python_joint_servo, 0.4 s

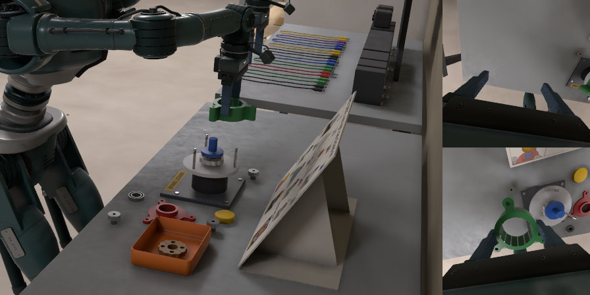R joints 96 0 -93 75 -83 89 -106, 456 75 1003, 0 0 -100, 1 -100 0, 81. L joints 113 66 -102 101 -79 97 -145, 440 352 1062, 0 0 -100, 0 -100 0, 110. Torso joints 405. Base. Camera 841 -1533 1540, -22 90 -37, 96 27 8
right.servo_j([1.684, -0.001, -1.620, 1.307, -1.446, 1.555, -1.850])
right.gripper.move(0.081)
left.servo_j([1.964, 1.154, -1.780, 1.763, -1.387, 1.689, -2.536])
left.gripper.move(0.110)
torso.move(0.405)
base.move(0.000, 0.000, 0.000)

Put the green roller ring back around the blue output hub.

right.servo_j([1.692, 0.279, -1.644, 1.581, -1.448, 1.536, -1.860])
right.gripper.move(0.072)
left.servo_j([1.962, 1.155, -1.781, 1.766, -1.389, 1.687, -2.536])
torso.move(0.406)
